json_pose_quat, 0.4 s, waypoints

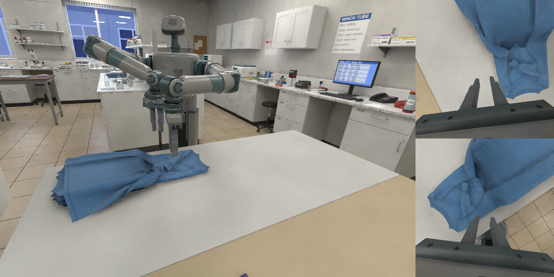R 530 58 183, 0 0 -100, -16 -99 0, 32. L 759 227 186, 0 0 -100, -88 -47 0, 30. Base. Camera 1466 484 555, -91 -15 -38, -18 98 4
{"right": {"position": [0.530, 0.058, 0.183], "rotation": [0.001, 0.997, -0.081, -0.002], "gripper": 0.032}, "left": {"position": [0.759, 0.227, 0.186], "rotation": [0.000, -0.856, 0.517, 0.001], "gripper": 0.030}, "base": [0.000, 0.000, 0.000]}

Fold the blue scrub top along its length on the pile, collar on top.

{"left": {"position": [0.714, 0.199, 0.157], "rotation": [-0.001, -0.946, 0.325, 0.001], "gripper": 0.034}, "base": [0.000, 0.000, 0.001]}
